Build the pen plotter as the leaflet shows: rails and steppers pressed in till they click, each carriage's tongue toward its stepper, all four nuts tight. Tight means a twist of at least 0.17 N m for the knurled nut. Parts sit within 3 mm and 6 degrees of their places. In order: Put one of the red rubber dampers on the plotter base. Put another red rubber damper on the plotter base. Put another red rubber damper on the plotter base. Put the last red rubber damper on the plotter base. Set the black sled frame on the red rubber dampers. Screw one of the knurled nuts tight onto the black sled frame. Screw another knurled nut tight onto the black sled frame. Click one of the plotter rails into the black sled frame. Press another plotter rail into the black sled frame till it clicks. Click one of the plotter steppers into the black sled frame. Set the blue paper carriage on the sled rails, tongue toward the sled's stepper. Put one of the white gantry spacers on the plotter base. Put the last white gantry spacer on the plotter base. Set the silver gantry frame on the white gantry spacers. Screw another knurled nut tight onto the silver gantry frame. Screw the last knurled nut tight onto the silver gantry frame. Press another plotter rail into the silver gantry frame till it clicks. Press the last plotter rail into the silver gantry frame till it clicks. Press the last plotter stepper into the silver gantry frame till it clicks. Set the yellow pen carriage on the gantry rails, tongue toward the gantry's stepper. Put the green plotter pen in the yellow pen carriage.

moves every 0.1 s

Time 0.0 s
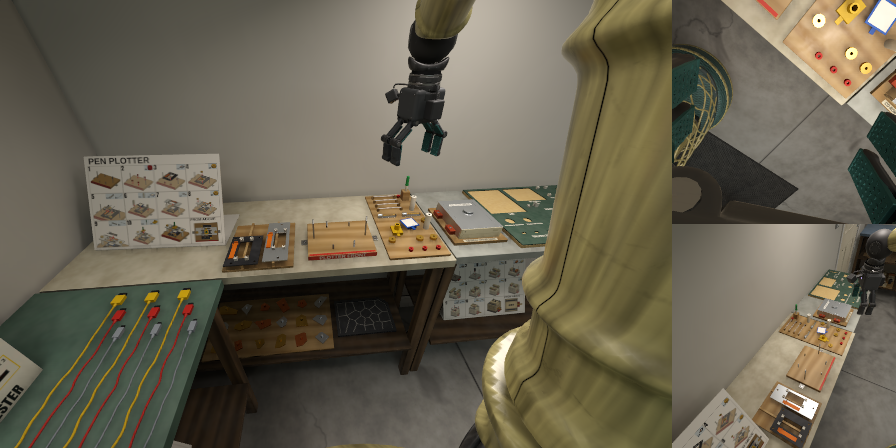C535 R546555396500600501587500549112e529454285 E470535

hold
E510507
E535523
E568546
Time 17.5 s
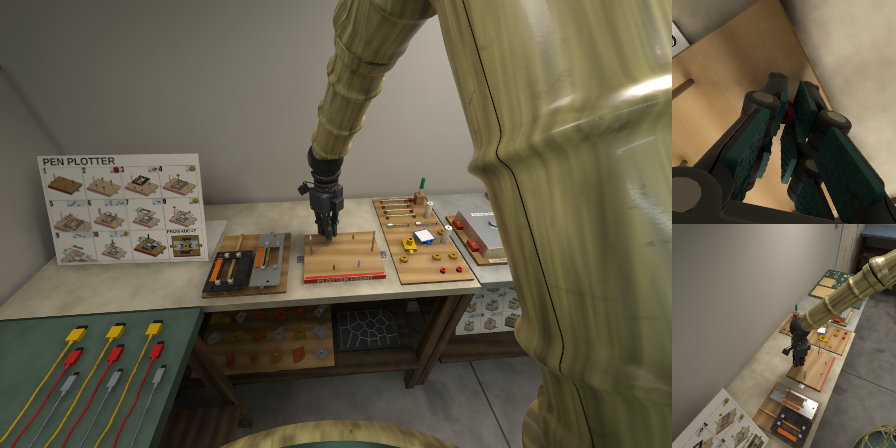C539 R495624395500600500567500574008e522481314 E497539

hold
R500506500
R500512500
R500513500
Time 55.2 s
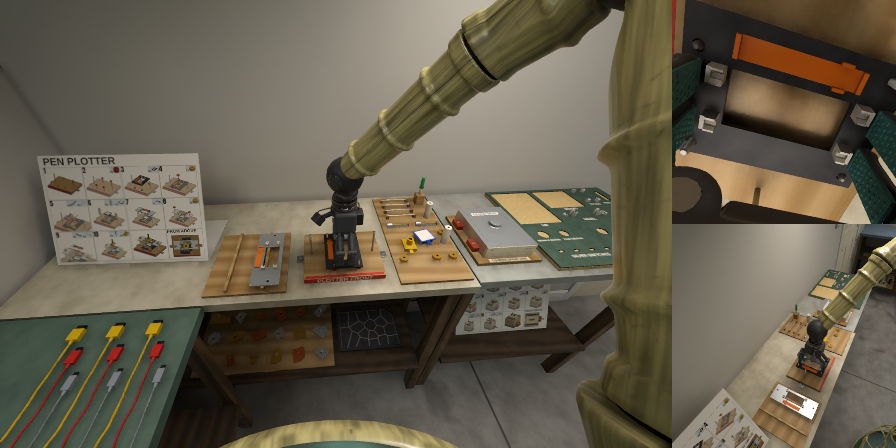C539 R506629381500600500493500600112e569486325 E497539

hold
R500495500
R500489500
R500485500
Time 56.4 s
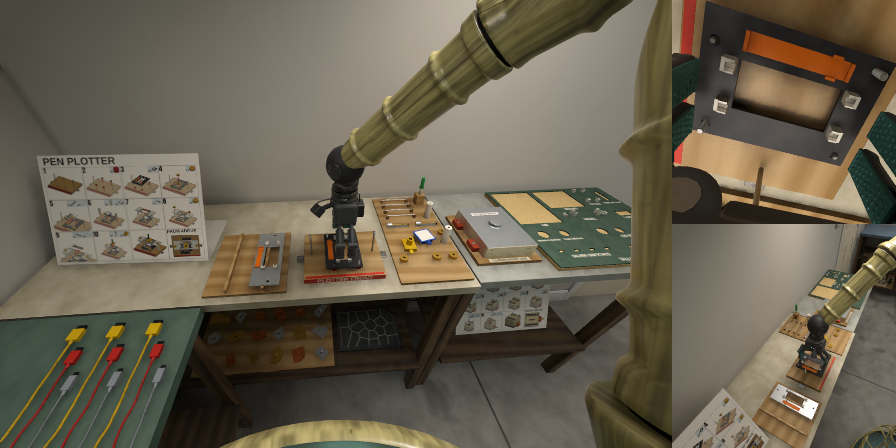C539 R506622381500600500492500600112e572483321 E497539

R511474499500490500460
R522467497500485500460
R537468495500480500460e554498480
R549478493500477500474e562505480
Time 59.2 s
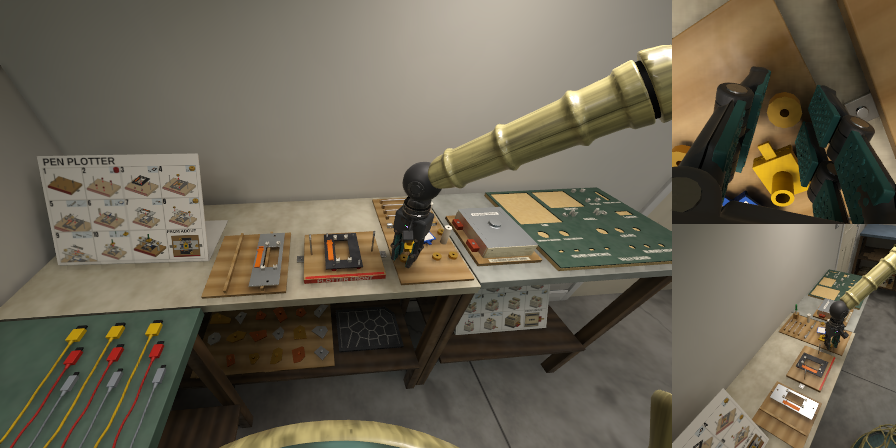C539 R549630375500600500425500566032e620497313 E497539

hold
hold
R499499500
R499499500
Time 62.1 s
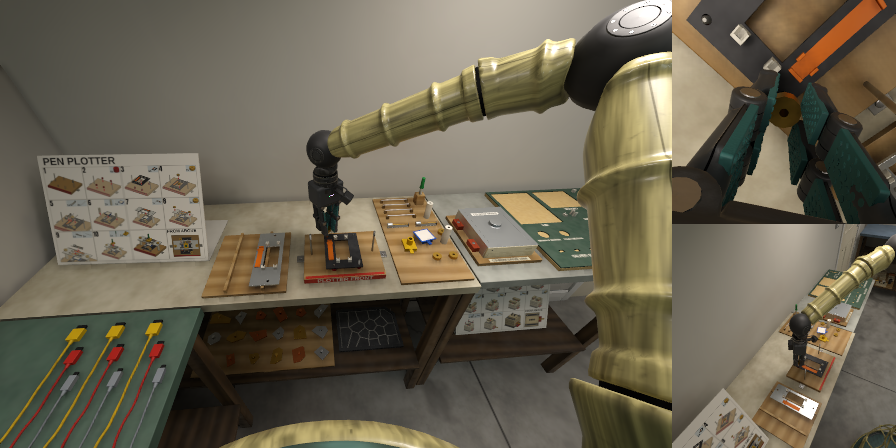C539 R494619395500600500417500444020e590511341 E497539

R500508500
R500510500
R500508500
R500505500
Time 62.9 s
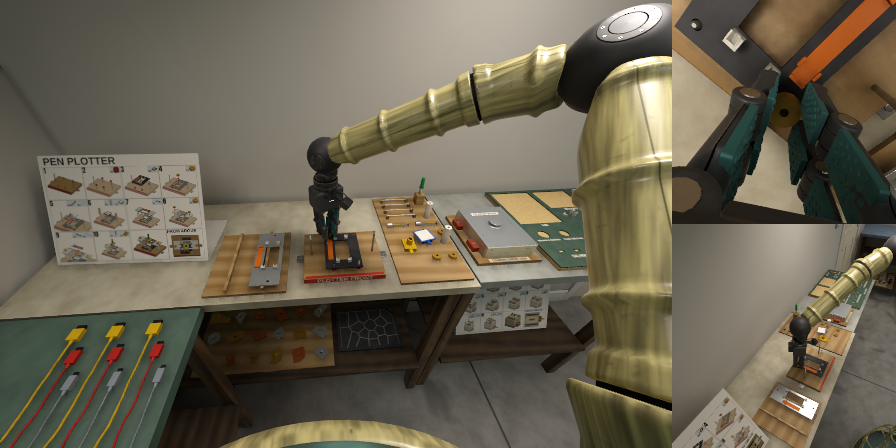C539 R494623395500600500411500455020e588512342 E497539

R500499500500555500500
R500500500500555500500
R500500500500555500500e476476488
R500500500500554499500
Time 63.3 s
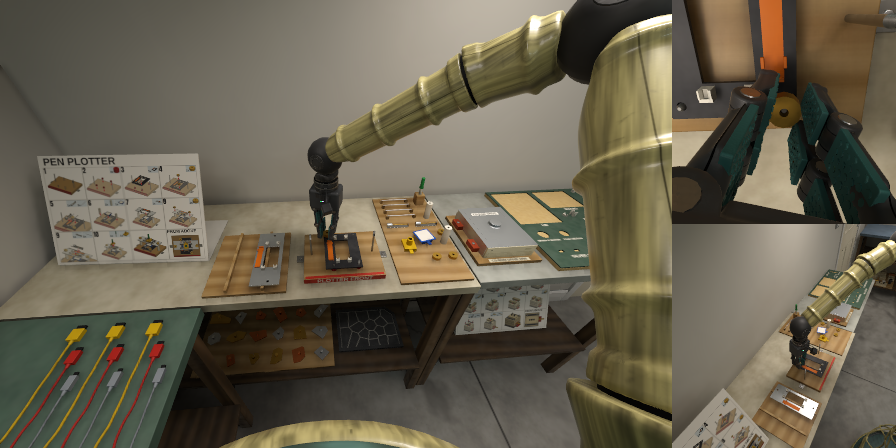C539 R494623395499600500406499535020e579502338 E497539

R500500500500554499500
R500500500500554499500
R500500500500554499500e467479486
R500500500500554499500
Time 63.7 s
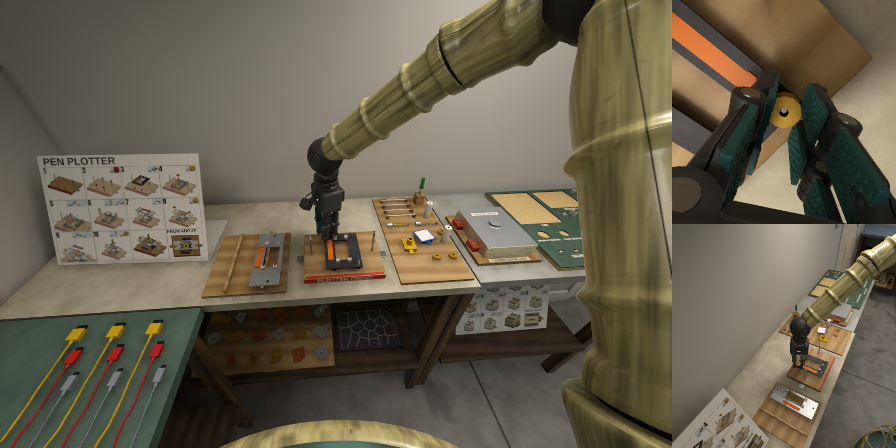C539 R495623395500600500461500592020e566492332 E497539

R500500500500555500500
R500500500501555500500
R500500500501555499500
R500500500500555499500
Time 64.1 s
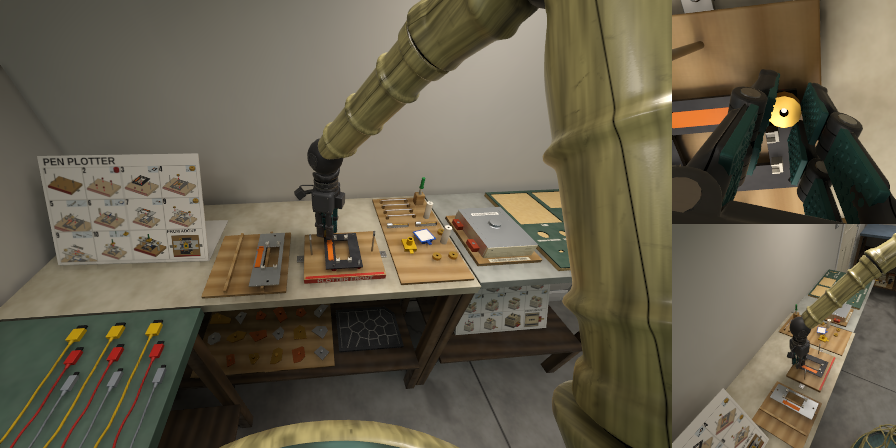C539 R495623395499600500541500591020e550485325 E497539

R500500500500554499500
R500500500500553499500
R500500500500554499500
R500500500501554500500
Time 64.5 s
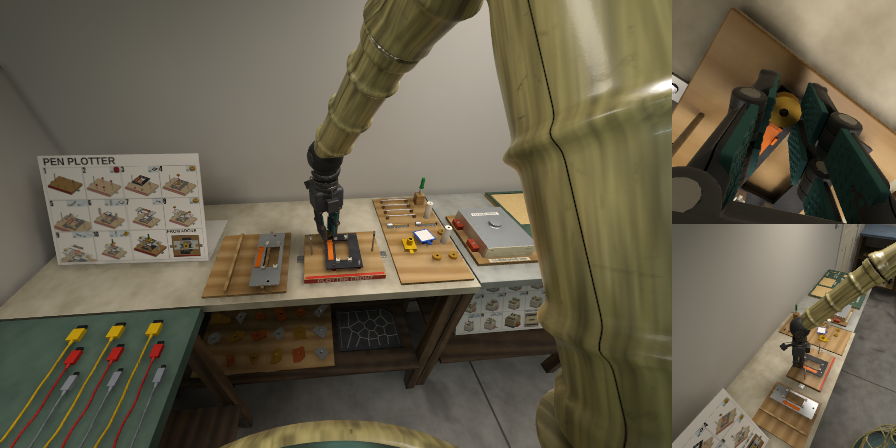C539 R495623395500600500595500531020e532481318 E497539

R500500500500551499500
R500500500500549500500e473501490
R500500500500548500500e487501495
R500500500500547499500e497500499
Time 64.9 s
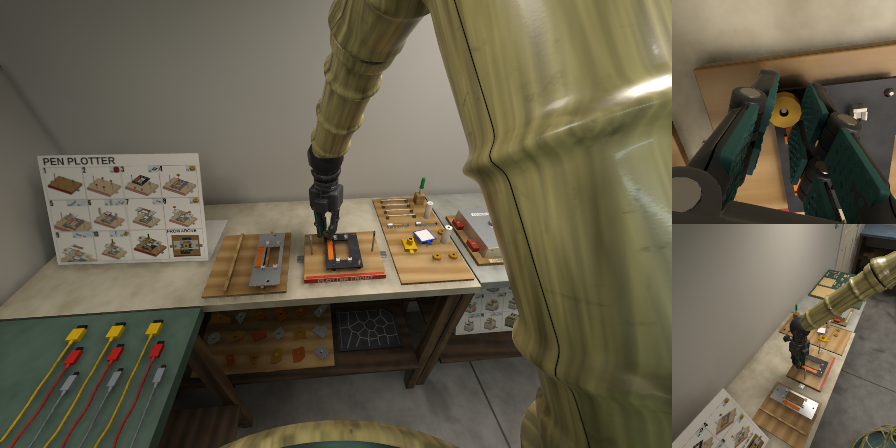C539 R495623395500600501591501458020e520481313 E497539

R500500500500547500500e500500500
R500500500500547500500e498500499
R500500500500547500500e500500500
R500500500500547500500e501500501
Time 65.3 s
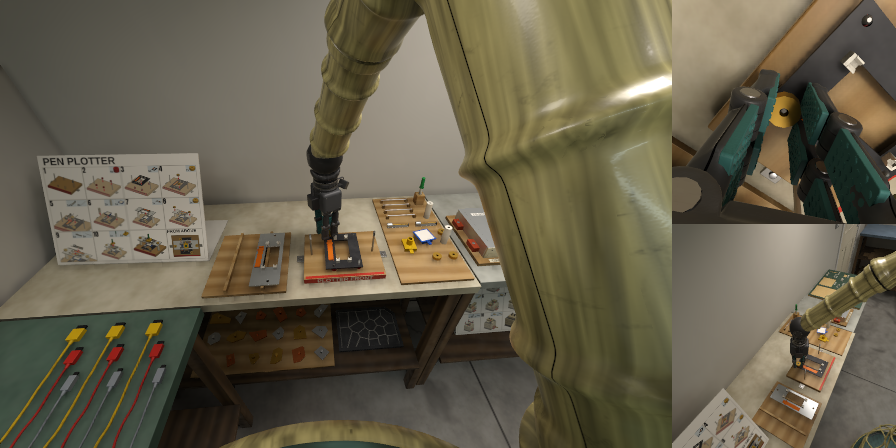C539 R495623395500600501550500413020e519481313 E497539

R500500500500548501500e504500502
R500500500500548501500e503500501
R500500500501548501500e500500499
R500500500501547500500e501500500
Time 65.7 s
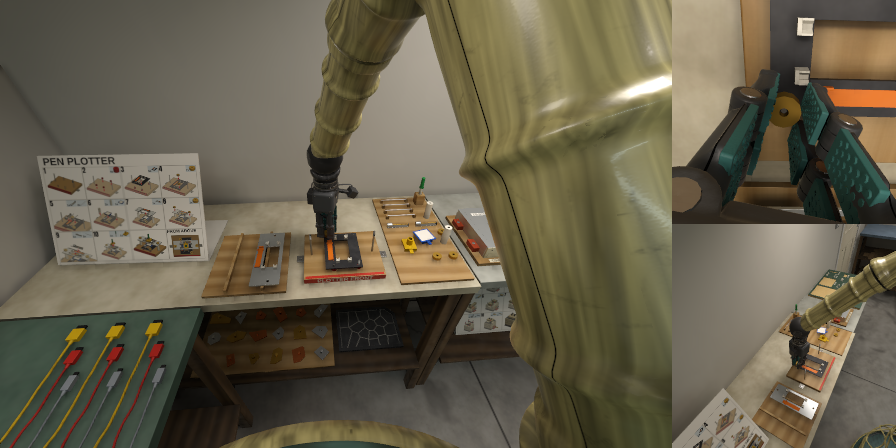C539 R495623395500600501472501404020e519481313 E497539

R500500500500547500500e501500501
R500500500500542500500e501500501
R500500500500524500500
hold
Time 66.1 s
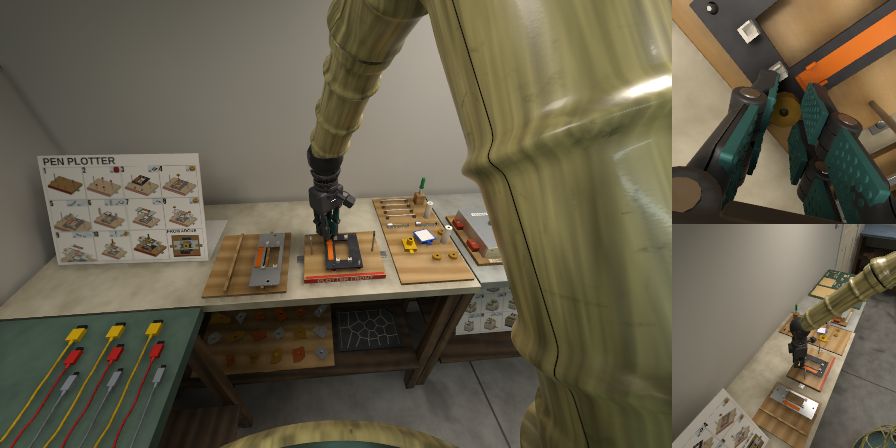C539 R495623395500600501425500434020e520481313 E497539

hold
R500500500500500500514
R500500500500500500510
hold
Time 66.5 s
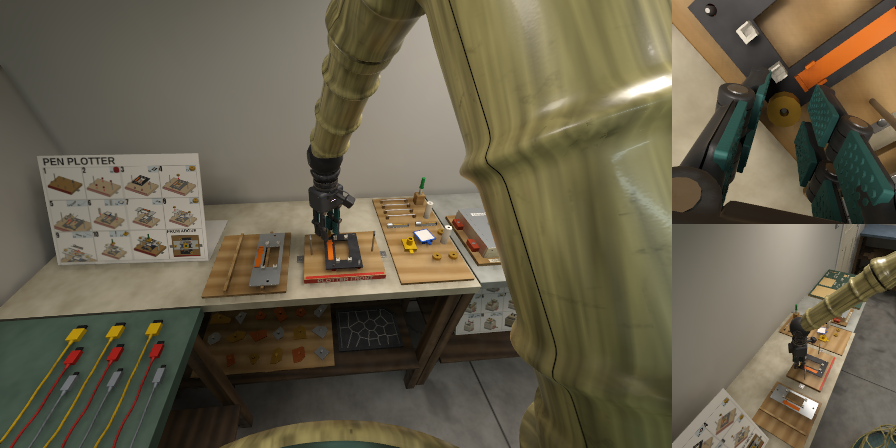C539 R495623395500600501425501434033e519481313 E497539

hold
R500500500500499500500
R500499500500484500500e516499506
R500498500500462500500
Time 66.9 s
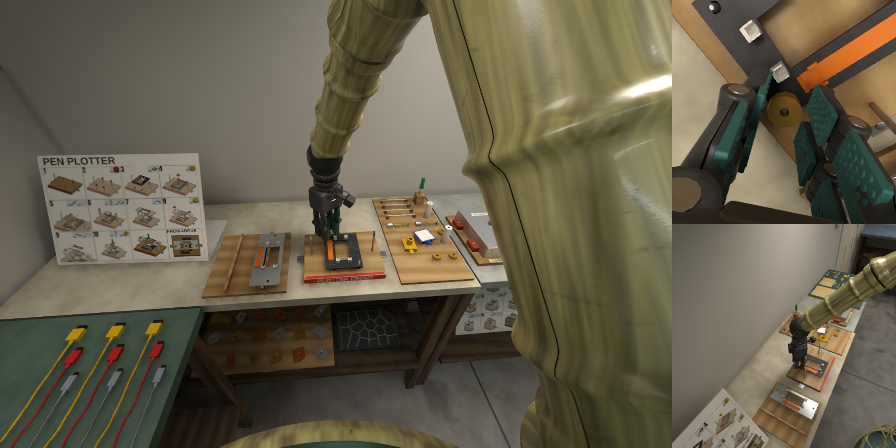C539 R495623395500600501432501427030e522481314 E497539

R500498500500449500500
R500499500500446500500e543503516
R499499499500446500500
R500500500500446500500
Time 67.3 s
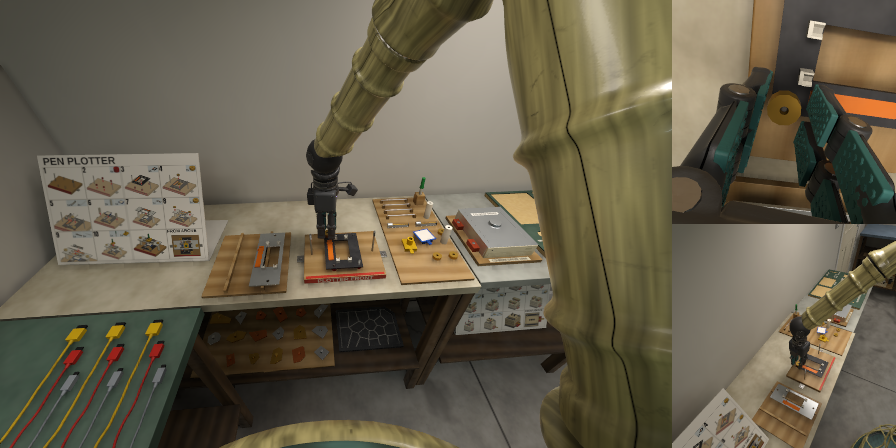C539 R495622395500600501503501400030e539481320 E497539

R500500500500446500500e543511518
R499500500499446500500
R500500500499446500500
R500500500500446500500e539517517
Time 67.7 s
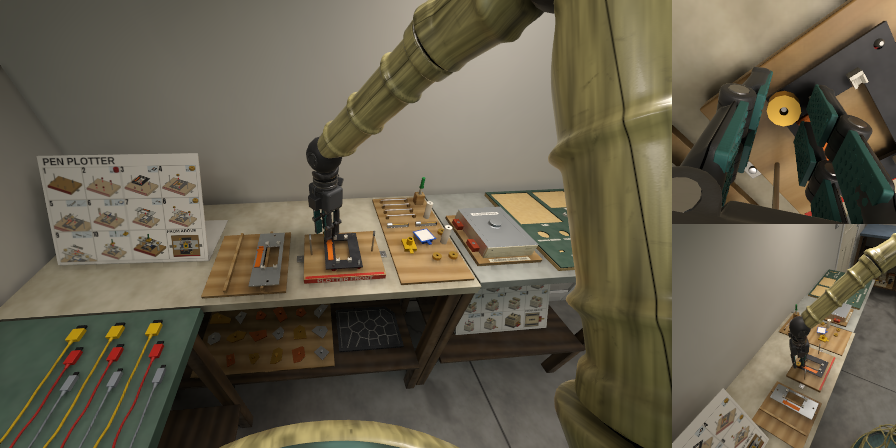C539 R495622395500600500576500434030e556487327 E497539

R499500499500446500500
R500500500500445500500
R500500500500446500500e535523515
R499500500500447500500
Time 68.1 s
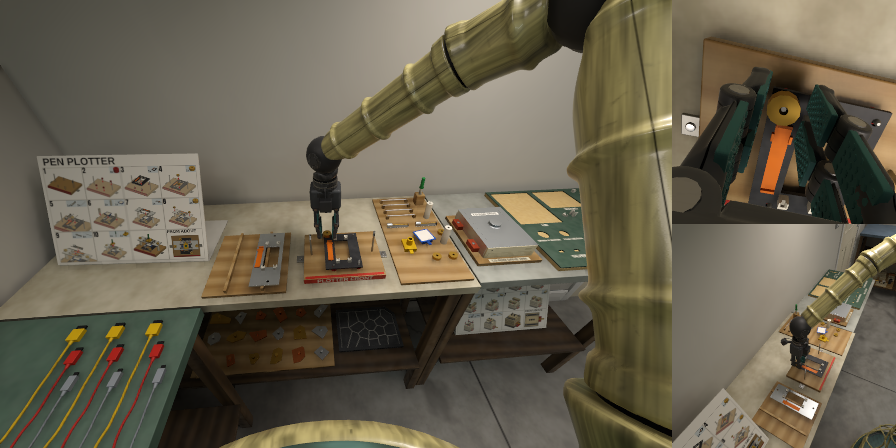C539 R495622395500600501599500511030e572496334 E497539

R500500500499446500500
R500500500499446500500e527525513
R500500500500446500500
R500500500500446500500e524525511
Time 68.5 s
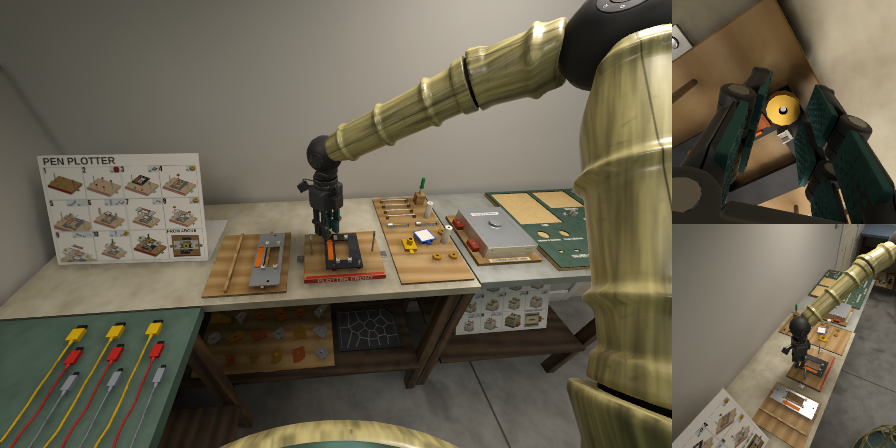C539 R495622395500600500560500580030e584506339 E497539

R499500499500446500500
R499501499500446500500e519523509
R500500500500446500500
R500500500500446500500e516522508
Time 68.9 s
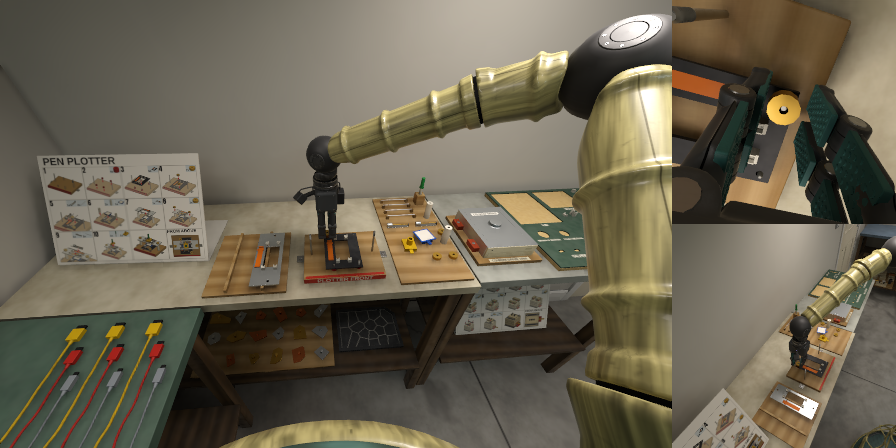C539 R495622395500600500482500598030e592516343 E497539

R499501500500454500500
R499503500500465500500
R500501500500479500500
R500500499
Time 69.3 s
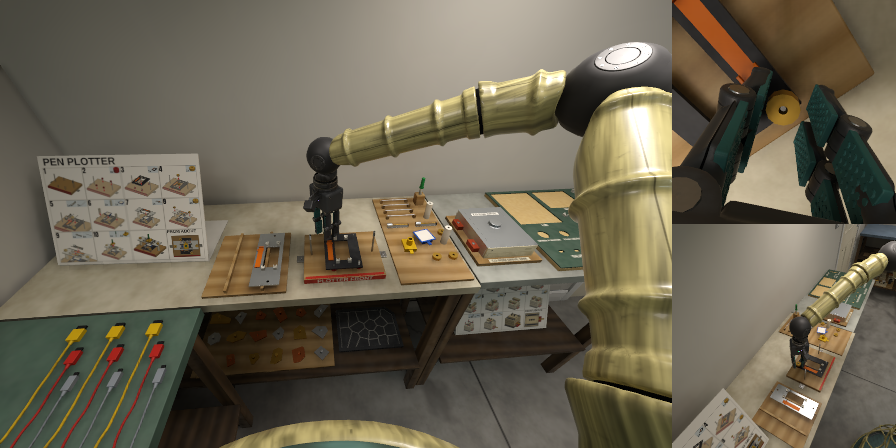C539 R494623395500600501435500576030e595522345 E497539

hold
hold
R499500500500500500470
hold
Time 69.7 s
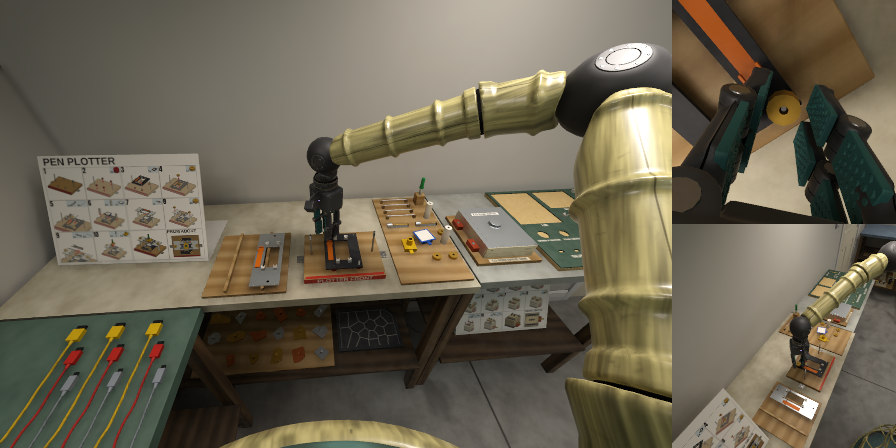C539 R494623395500600501434500575024e595522345 E497539

hold
hold
R500500500500501500500
R500500500500516500500e499498499
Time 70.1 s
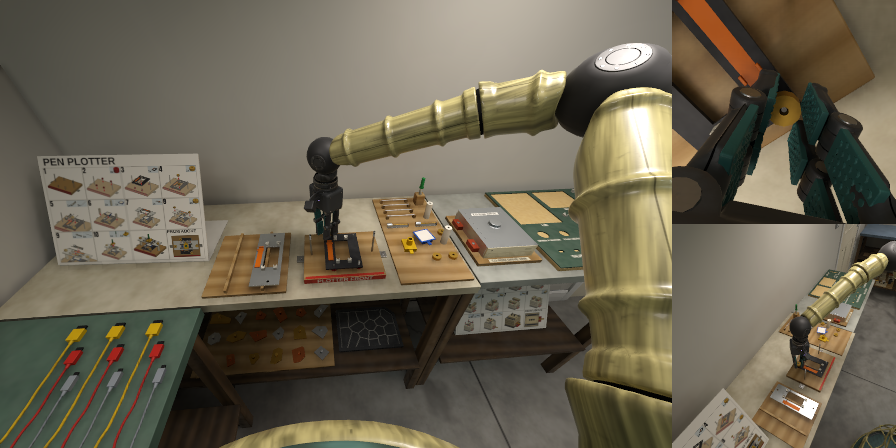C539 R494623395500600500436500577020e595522345 E497539

R500500500500537500500
R500500500500550500500e489482494
R500500500500553500500
R500500500500553500500e484479492
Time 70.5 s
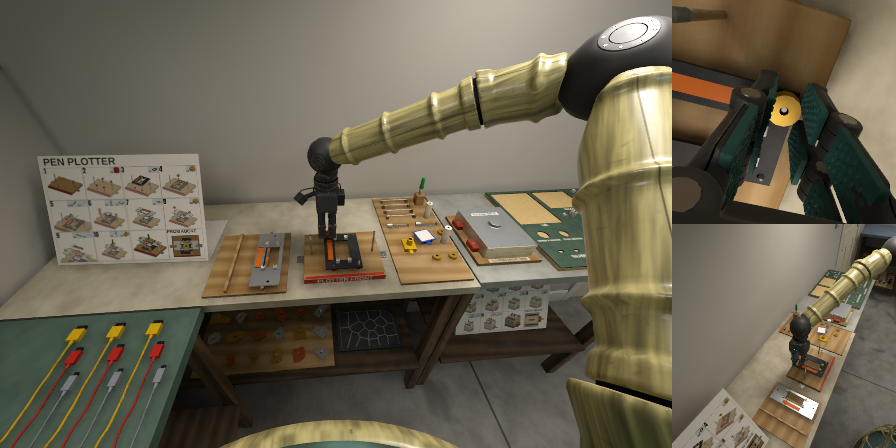C539 R494623395499600500504500600020e591515343 E497539

R500500500500553499500
R500500500500553499500e481478491
R500500500500553499500
R500500500500553500500e477478490
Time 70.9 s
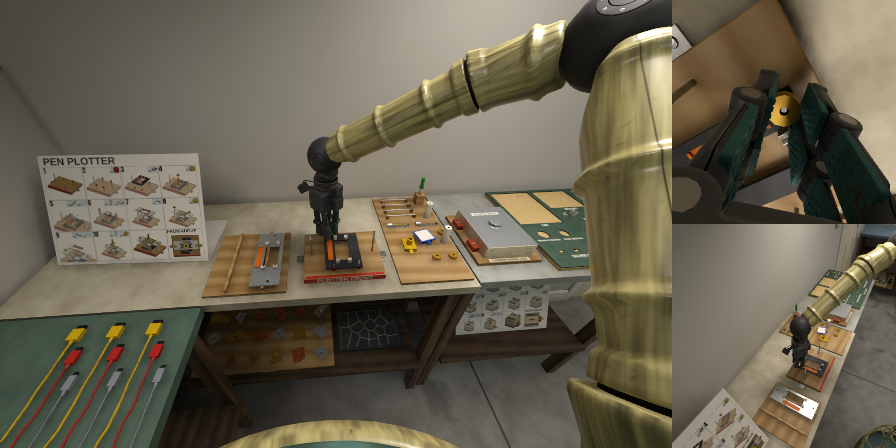C539 R494623395499600500568500573020e583505339 E497539

R500500500500553499500
R500500500500553499500e472477488
R500500500500553499500
R500500500500553499500e469478487
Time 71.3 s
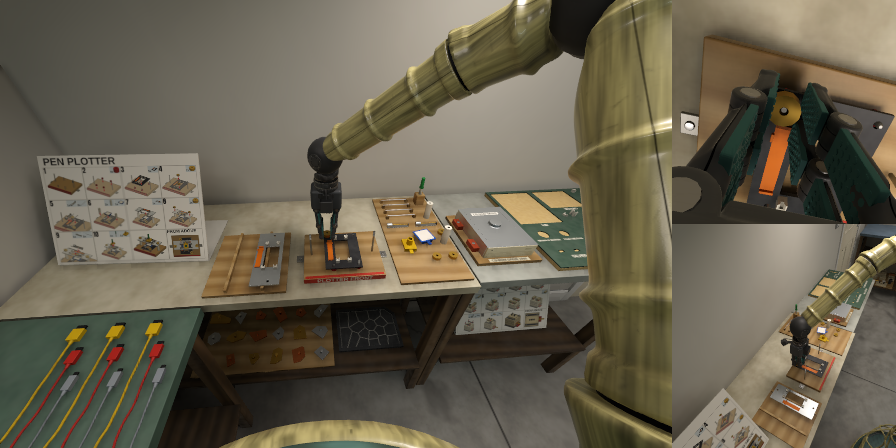C539 R494623395499600500600501492020e572496334 E497539

R500500500500553499500
R500500500500552499500
R500500500500552499500e462482484
R500500500500553499500
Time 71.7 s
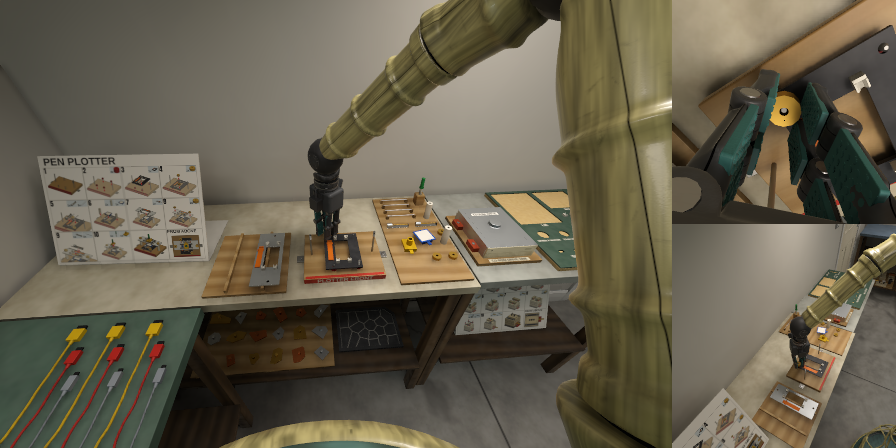C539 R495623395499600500565501424020e558487328 E497539

R500500500500553499500e460486484
R500500500500553499500
R500500500500553499500e458491484
R500500500500553499500
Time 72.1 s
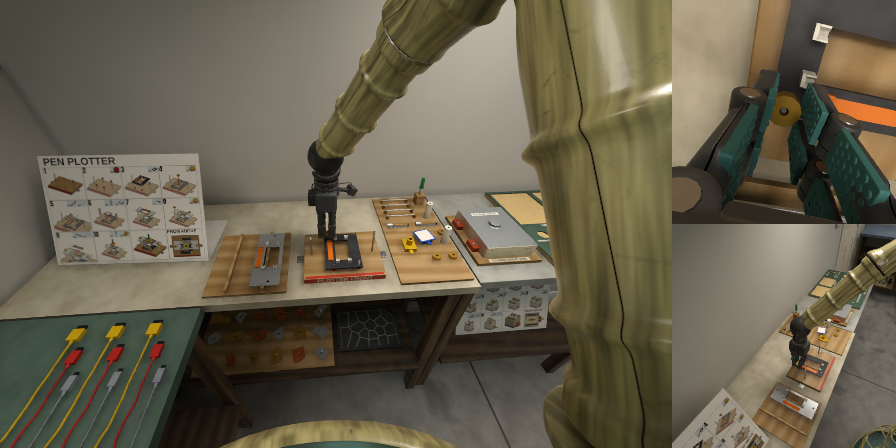C539 R495623395499600501490501401020e541482321 E497539

R500500500500553499500
R500500500500553499500e457497484
R500500500500552499500
R500500500500537499500
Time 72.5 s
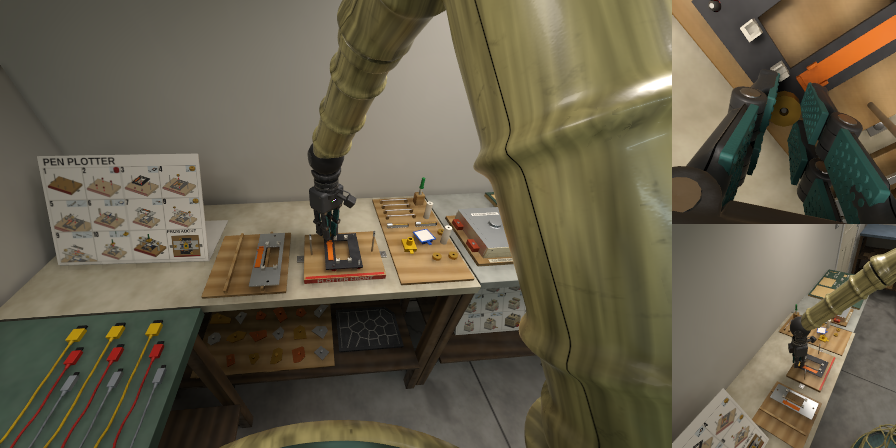C539 R495623395499600501423500436020e524481315 E497539

R500500500500516499500
hold
hold
R500500500500499500514
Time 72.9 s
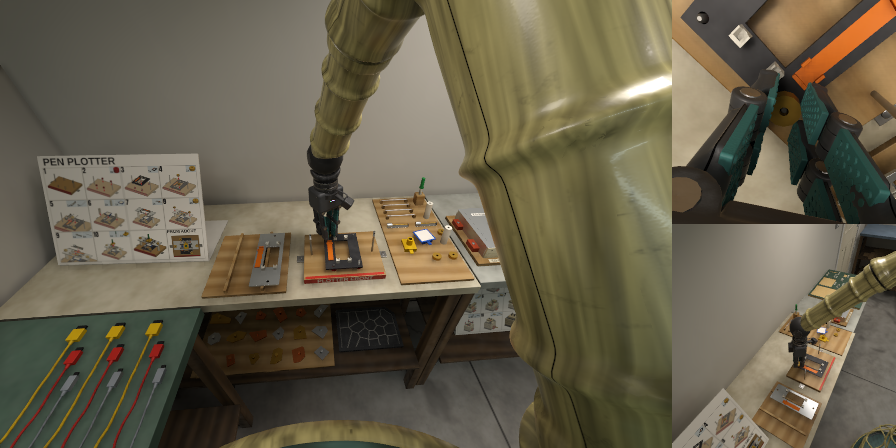C539 R495623395500600501419500441021e519481313 E497539

R500500500500499500510
hold
hold
R500500500500493500500
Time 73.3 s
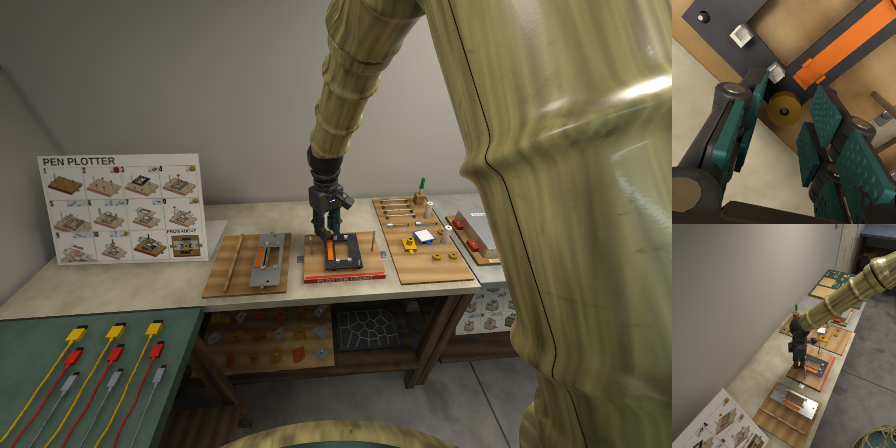C539 R495623395500600501420500440034e519481313 E497539

R500499500500473500500e522499508
R500497500500455500506
R500498500500447500500e542501515
R500499500500445500500
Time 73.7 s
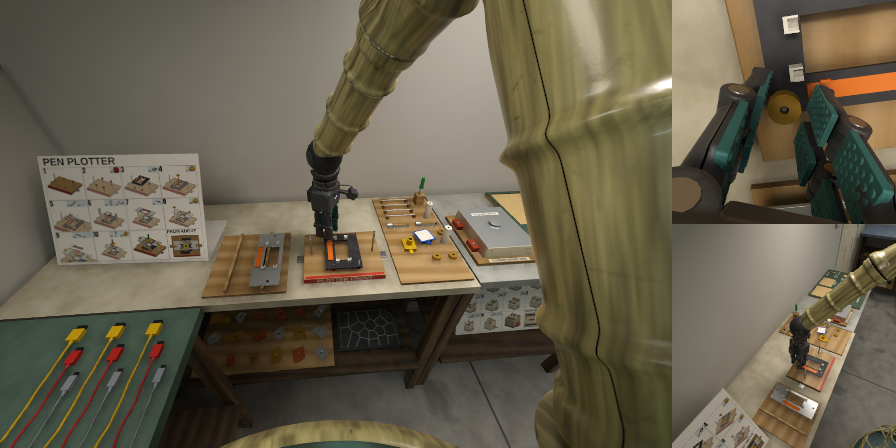C539 R495622395500600501475501403030e532481318 E497539

R500500500500446500500e543507517
R500500500500446500500
R500500500500446500500e542512518
R500500500500446500500
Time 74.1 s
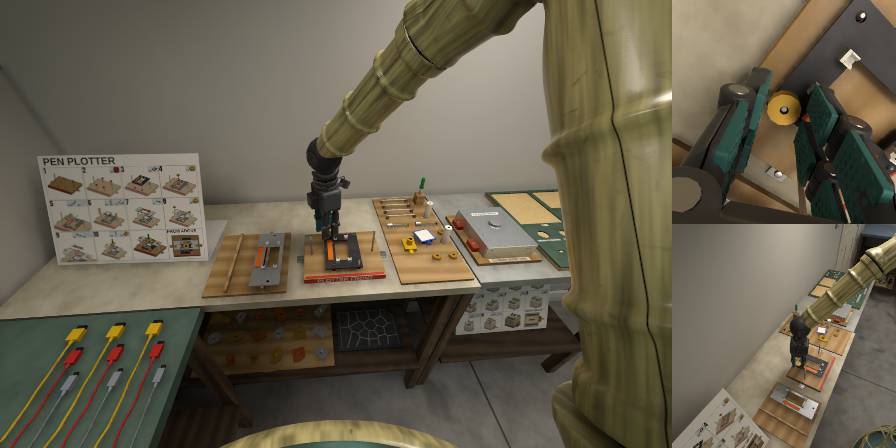C539 R495622395500600501553501415030e550484325 E497539

R500501500499446500500
R499500499499446500500e539519517
R499500500500446500500
R500500500500445500500e536522516
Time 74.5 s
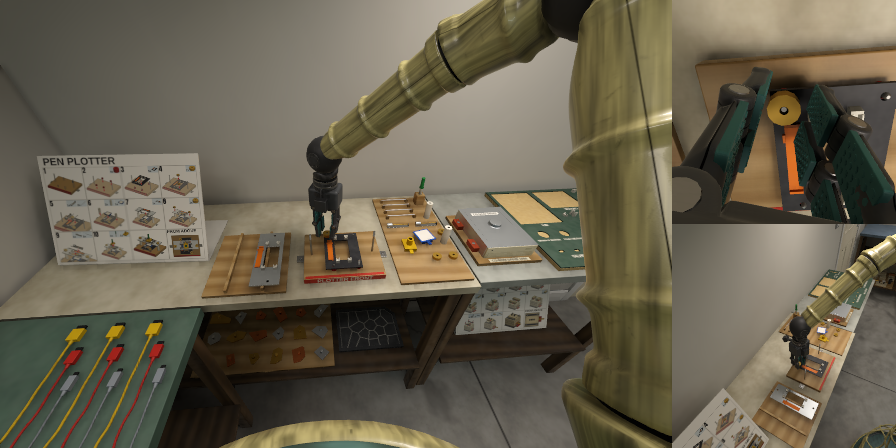C539 R495622395500600501598500482030e566492332 E497539

R500500500500446500500
R500500500500446500500e531524514
R499500499500446500500
R500500500500447500500e526524512
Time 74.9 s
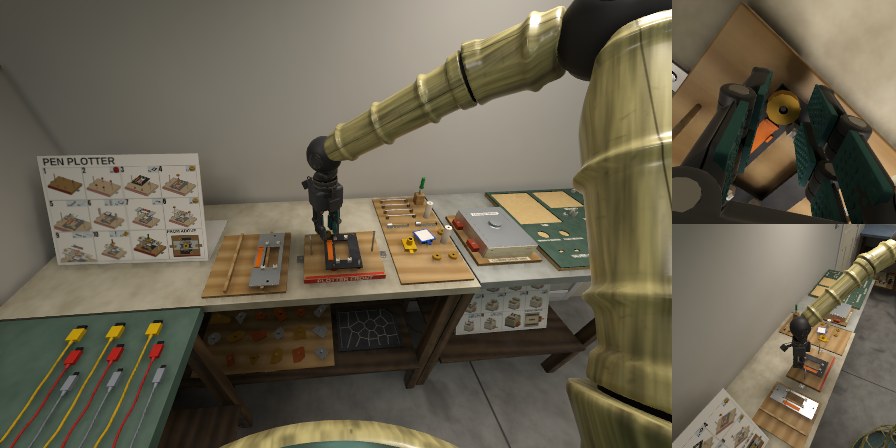C539 R494622395500600501580499559030e579502337 E497539

R500500500500446500500
R500501500499446500500e521524511
R499500499499446500500
R499500500500446500500e518524509
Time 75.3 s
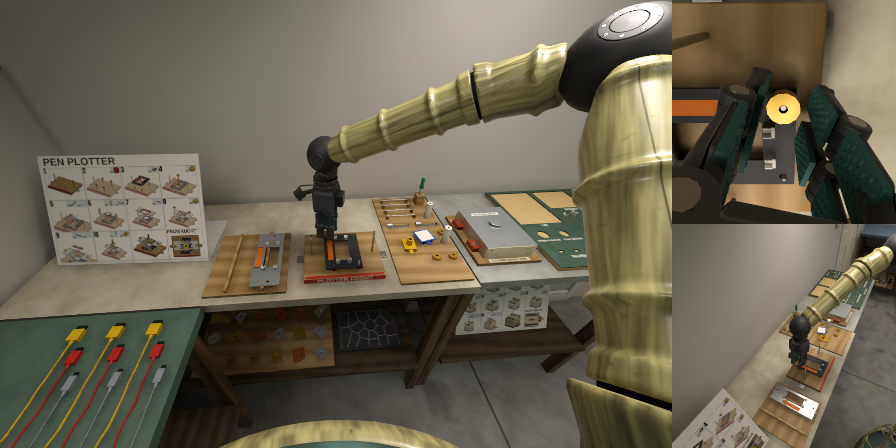C539 R494622395500600500512500599030e589512342 E497539

R500500500500446500500
R501501500500449500500e514521507
R500501500500459500500
R499502499500472500500
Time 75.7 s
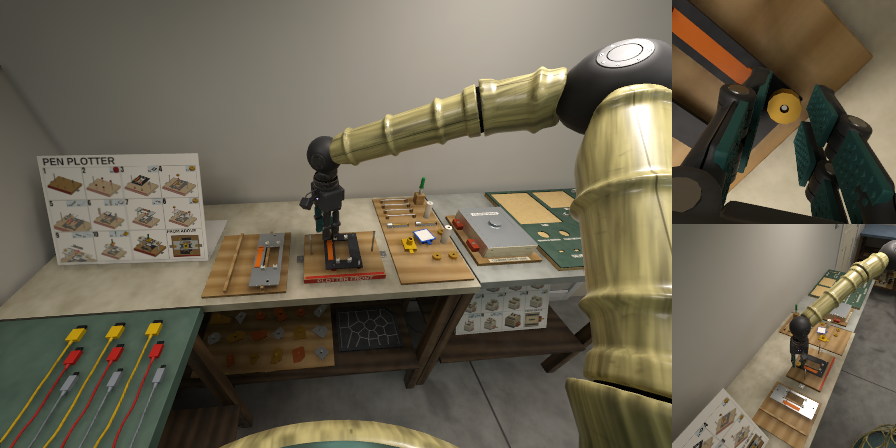C539 R495623395500600500447500585030e594520345 E497539

R499501500500486500500
hold
hold
R500500499500500500470
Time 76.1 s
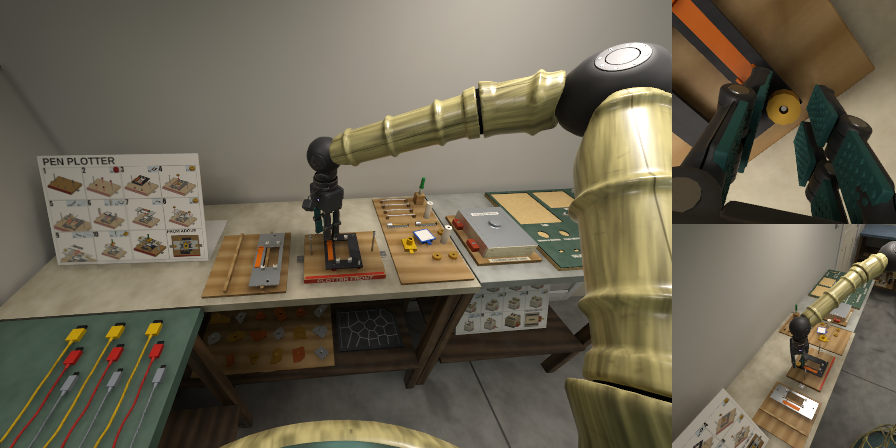C539 R494623395500600500441500580029e595522345 E497539

hold
hold
hold
R500500500500501500500
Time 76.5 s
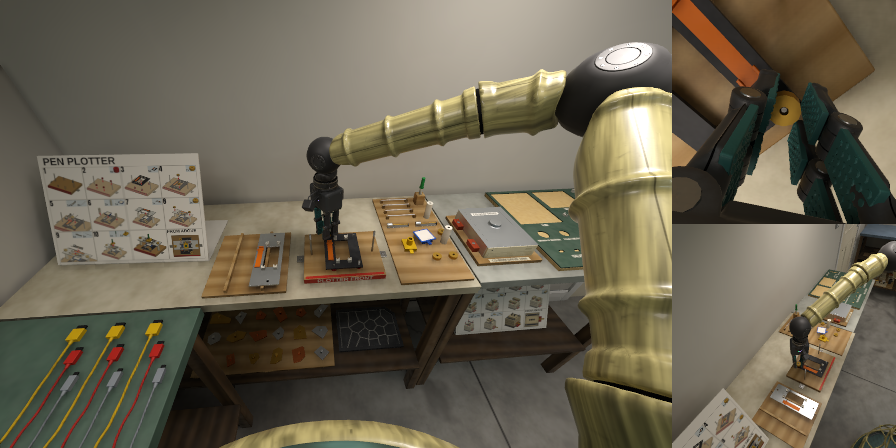C539 R494623395500600500441500580020e595522345 E497539

R500500500500517500500e498497499
R500500500500538500500
R500500500500551500500e489482494
R500500500500554500500
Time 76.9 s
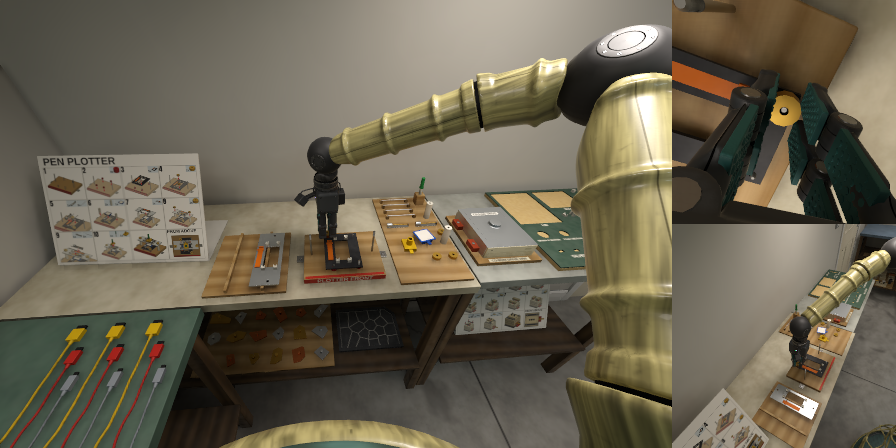C539 R494623395499600500495500600020e592517344 E497539

R500500500500554499500e484478492
R500500500500554499500
R500500500500555499500e480477490
R500500500500554499500
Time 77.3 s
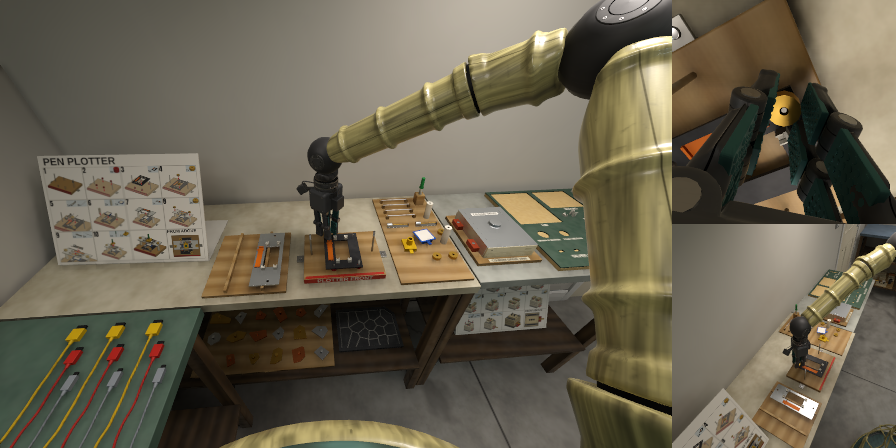C539 R495623395499600500569500572020e585507340 E497539

R500500500500554499500e476477489
R500500500500554499500
R500500500500554499500e471476487
R500500500500555499500
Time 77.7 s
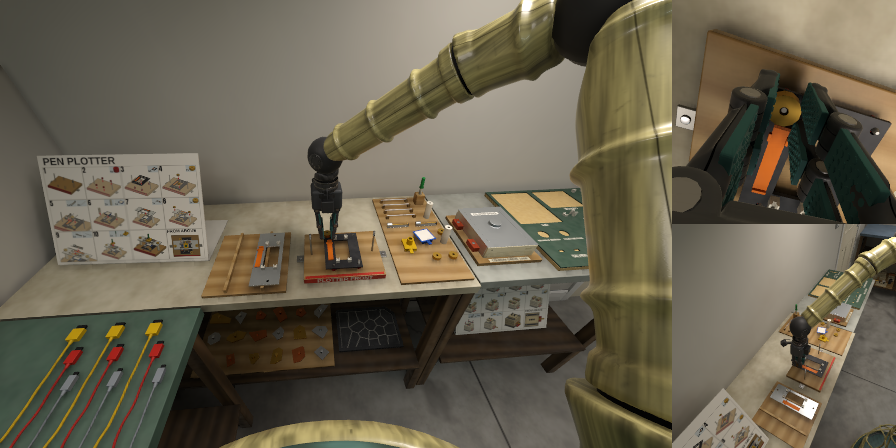C539 R495623395499600500600501499020e574498335 E497539

R500500500500554499500e466477486
R500500500500554499500
R500500500500554499500e462480484
R500500500500554499500
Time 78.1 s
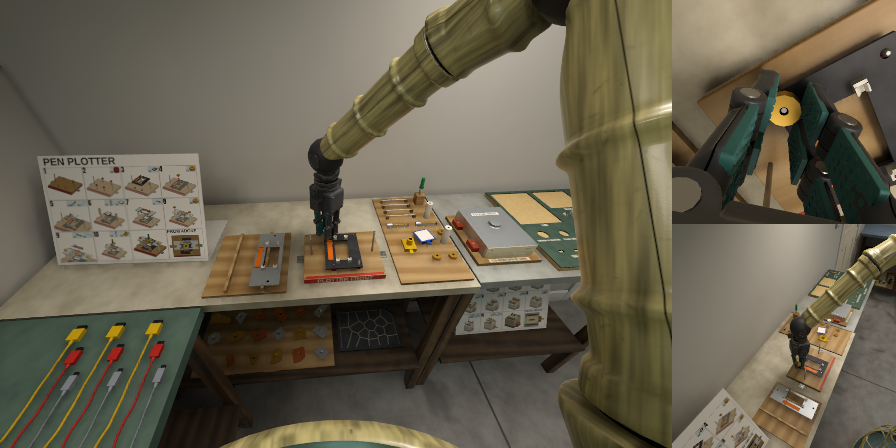C539 R495623395499600500568501427020e560489329 E497539

R500500500500554499500e460485484
R500500500500554499500
R500500500500555499500e458489483
R500500500500555500500
